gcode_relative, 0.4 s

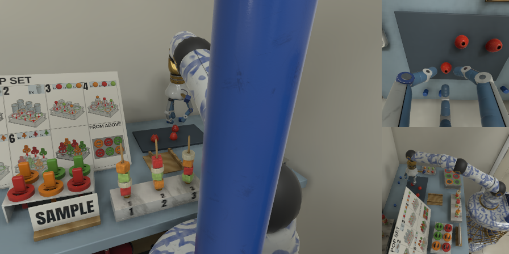R 688 -118 69, 7 -1 -100, 49 87 3, 39, tips 0 -28 147, 24 14 147, -24 14 147. Base. Camera -178 248 438, 82 -41 -40, -43 -90 5

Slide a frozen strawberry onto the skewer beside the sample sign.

G91 G1 X1.6 Y0.9 Z-30.3 A0.0 B0.0 C0.5 S38.9
